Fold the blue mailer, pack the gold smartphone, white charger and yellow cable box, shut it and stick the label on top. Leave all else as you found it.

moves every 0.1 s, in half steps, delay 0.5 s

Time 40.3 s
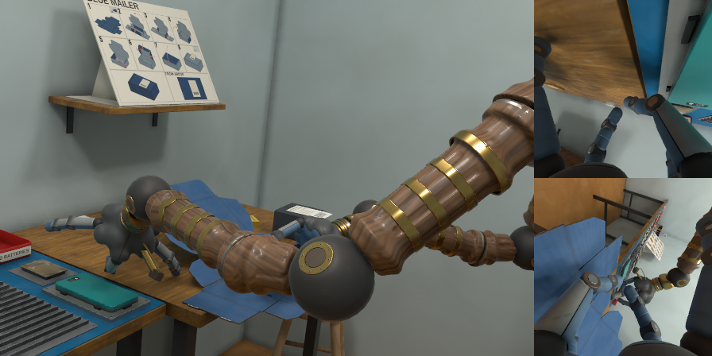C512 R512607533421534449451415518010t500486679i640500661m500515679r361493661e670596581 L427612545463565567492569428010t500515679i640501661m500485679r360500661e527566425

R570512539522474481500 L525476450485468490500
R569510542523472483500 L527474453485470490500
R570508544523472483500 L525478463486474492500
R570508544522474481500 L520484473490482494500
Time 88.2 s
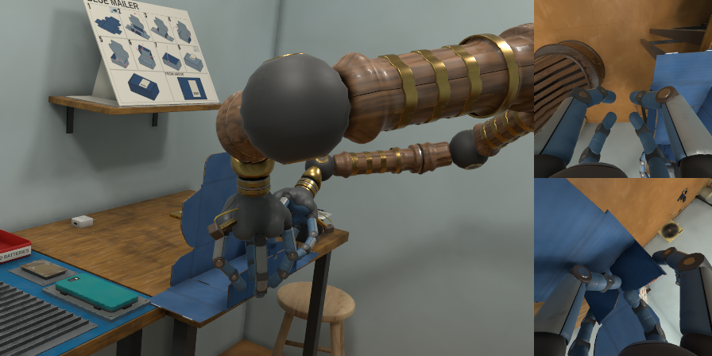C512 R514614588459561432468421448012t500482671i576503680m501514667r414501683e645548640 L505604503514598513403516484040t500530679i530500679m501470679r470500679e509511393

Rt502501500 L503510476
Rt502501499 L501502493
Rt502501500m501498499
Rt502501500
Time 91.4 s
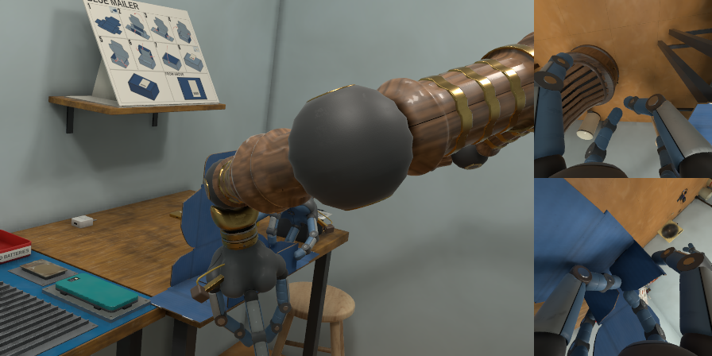C512 R514614588460561432468421448012t500482671i575503680m501513666r413501682e645548640 L507618482525596512404527488011t500515679i617500676m500485679r383500676e519517378

Rt502501499i468495496 L441498555496512500500i507500495r494500495e452496583
Rt502501499i469495496 L460498568494514501500i507500495
Rt502501499 L482498571495516503500i507500495r496501496
Rt502501500i468495496r521496501 L503498567496518505500i506500495r494501495
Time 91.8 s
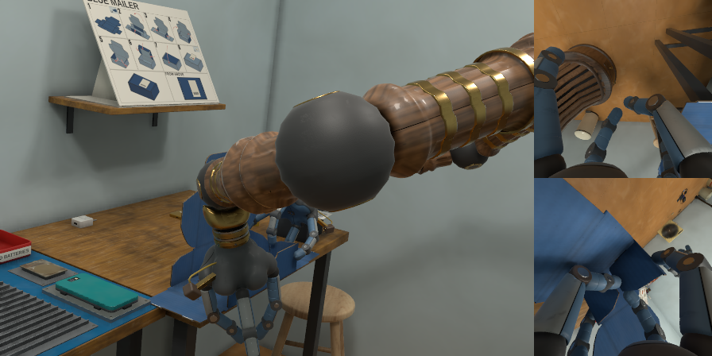C512 R514614588460561432468421448012t500482671i575503680m501513666r413501682e645548640 L502620486525596512404526489011t500515679i627500671m500485679r373500670e517519383

Rt502501500 L526498556495518503500r491501494
Rt502501500i468496496 L545496544495516503500r489499493e481494556
Rt502502499m502498498 L541496525496512502500r492498495
Rt502501499 L533496509498506501500r494496496
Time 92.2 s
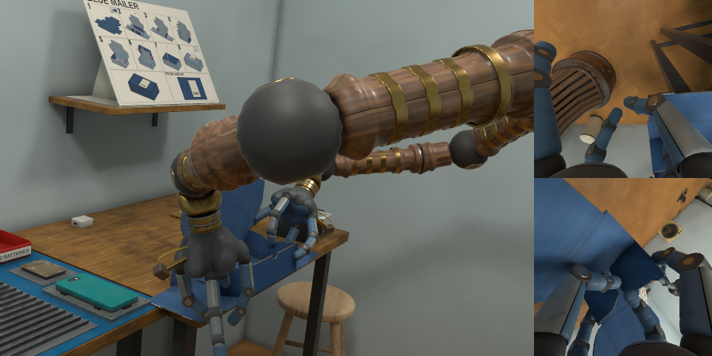C512 R514614588460561432468421448012t500482670i575502680m501513666r413501682e645548640 L491620499526596505404526498011t500515679i635500665m500485679r369500667e507518400

Rt502501499 L519498501r495495496
Rt502501500
Rt502501500 Lr500498500
Rt502501500 L502500499r502501502
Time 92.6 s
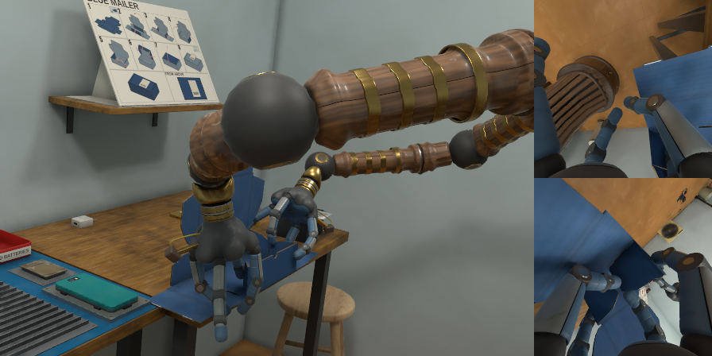C512 R514614588460561432468421448012t500482671i574502680m501513666r413500682e645548640 L496619510525597499404525509011t500515679i640500661m500485679r363501663e502517414

Rt502501499 Lr503504502
Rt502501499 Lr503506502
Rt502501500 L501498497r503506501
Rt502501500 L501500497r503504501
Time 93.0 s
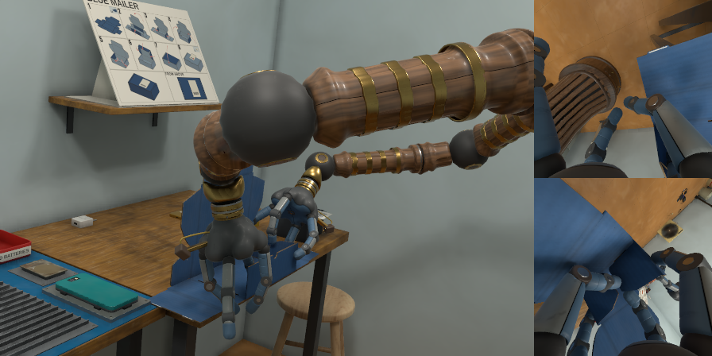C512 R514614588460561432468421448012t500482671i574502680m501513666r412500682e645548640 L499619511525597498404525510011t500515679i640500661m500485679r358497659e501517415

Rt502501500r522497501 L501500497r502499501
Rt502501499 Lr499494500
Rt502501499 Lr496492498
Rt502501499 Lr496492498
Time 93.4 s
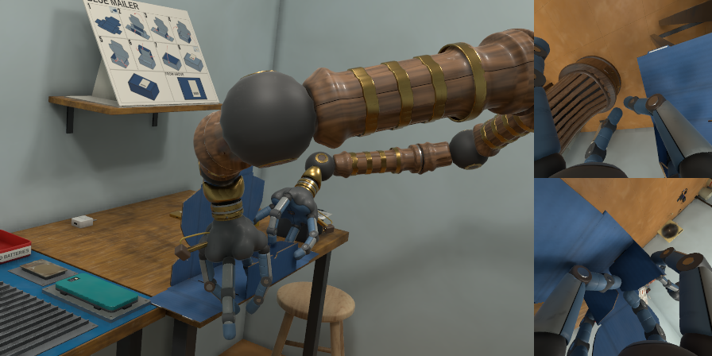C512 R514614588460561432468421448012t500482670i574502680m501513666r412500682e645548640 L499619511525597498404525510011t500515679i640500661m500485679r361502661e502517415

Rt502501500 Lr495493497
Rt502501500 Lr498496498
Rt502501500 Lr501501501
Rt502501499 L496498497r502506501
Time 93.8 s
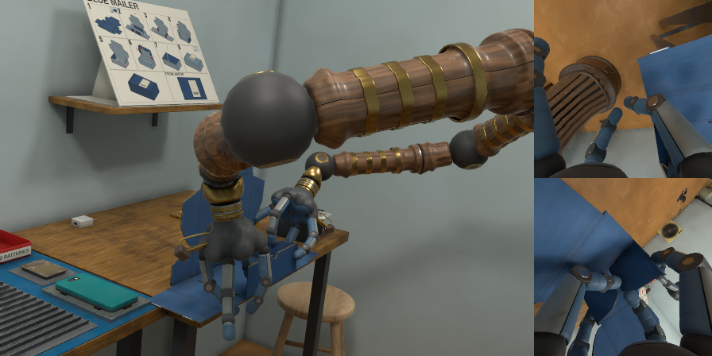C512 R514614588460561432468421448012t500482670i574502680m501513666r412500682e645548640 L499619510525597498404525510011t500515679i640500661m500485679r362502662e502517415

Rt502501499 L480500493501498502500r503508502
Rt502501500 L465500478503492501500r503508502
Rt502501500 L461498453506484499500r503506502
Rt502501500 L460492435506482499500r501500501e519494439
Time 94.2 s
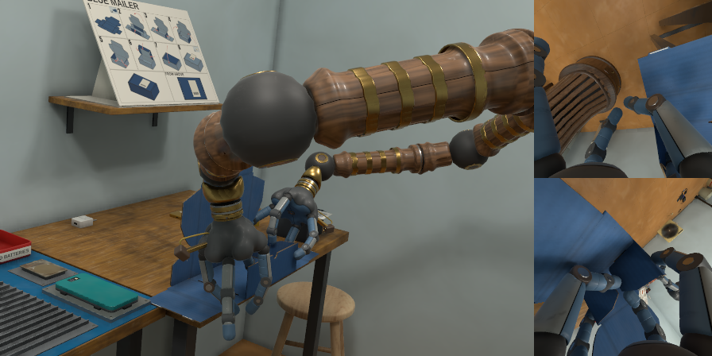C512 R514614588460561432468421448012t500482671i574502680m501513666r412500682e645548640 L499619510525597498404525510011t500515679i640500661m500485679r357495659e502517415

Rt502501499m501497499 L464478431r500496500
Rt502501499 L463462438498498501500r499495499
Rt502501499 L459452450494506501500
Rt502501500 L451448461490514503500
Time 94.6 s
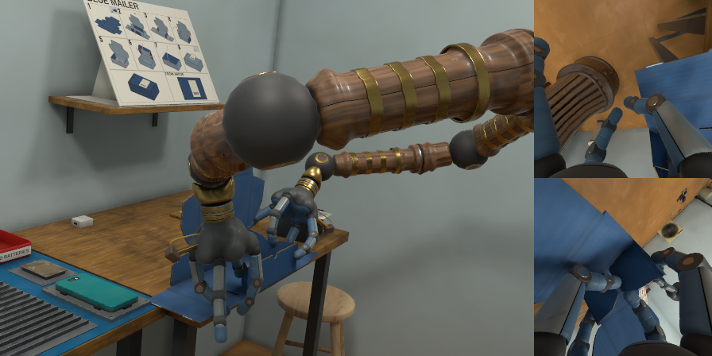C512 R514614588460561432468421448012t500482671i574502680m501513666r412500682e645548640 L494619507525597500403525506011t500515679i640500661m500485679r360504661e502517413

Rt502501499 L449450466489514501500e483454519
Rt502501499 L448456481492506502500
Rt502501499 L446468509498490501500
Rt502501500 L449480535504476498500
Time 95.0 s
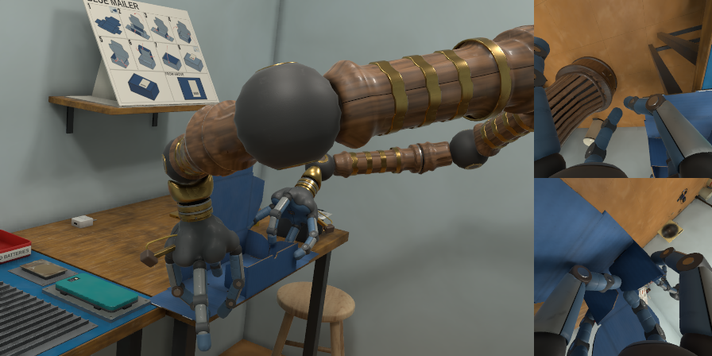C512 R514614588460561432468421448011t500482670i574502680m501513666r412500682e645548640 L485614493524597503403524501011t500515679i640500661m500485679r361501661e506514400

Rt502501500m501497498 L449488549506468499500e486514542
Rt502501500 L448492554507466501500e488510541
Rt502501500 L448492551509464500500e488512541
Rt502501500 L449492549509464500500e493516536
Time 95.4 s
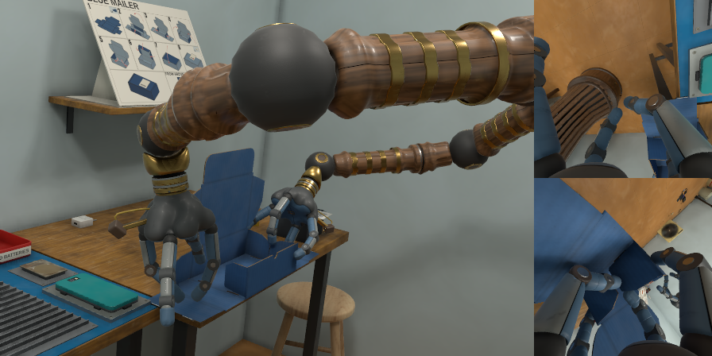C512 R514614588460561432468421448011t500482670i574502680m501513666r412500682e645548640 L473603487523597496403523505011t500515679i640500661m500485679r360501661e504505400

Rt502501500r523498501 L450494546509464500500e495516532
Rt502501500 L450494541510464501500e494516531
Rt502500500 L452494538510464501500e495514528
Rt502500500i469497496 L454492537509464500500e498514526
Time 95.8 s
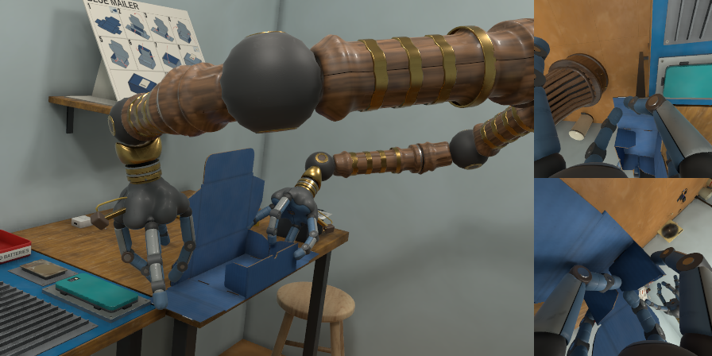C512 R514614588460561432468421448011t500483670i574502680m501513666r412500682e645548640 L461601498524597507405525483011t500515679i640500661m500485679r360501661e501506408

Rt502500500 L457494533509464500500e497514524
Rt502500500 L458496532509464500500e500514521
Rt502500500 L458496528510464501500e500512516
Rt502500500 L462496526510464501500e499512514
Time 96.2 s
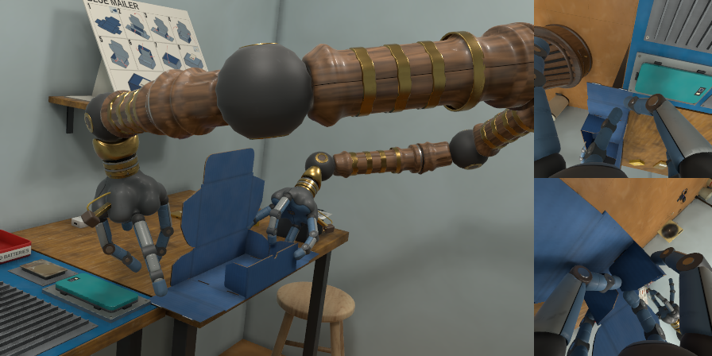C512 R514614588460561432468421448011t500483670i574502680m501513666r412501682e645548640 L450600509522596520413528459011t500515679i640500661m500485679r360501661e500509415

Rt502500500 L465496524511464499500e501512511
Rt502500500 L467496523511464499500
Rt502500500 L468498520509464500500
Rt502500500 L471500518509464500500
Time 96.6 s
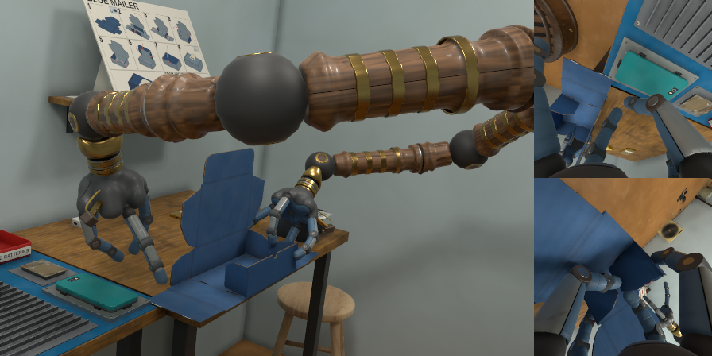C512 R514614588460561432468421448011t500483670i574502680m501513666r412500682e645548640 L439599516516594531428533438011t500515679i640500661m500485679r360501661e499512420

Rt502500500 L475500516510464501500
Rt502500500 L477500517510464501500e500506500
Rt502500500m501497497 L481500515509464500500
Rt502500500 L483502514509464500500
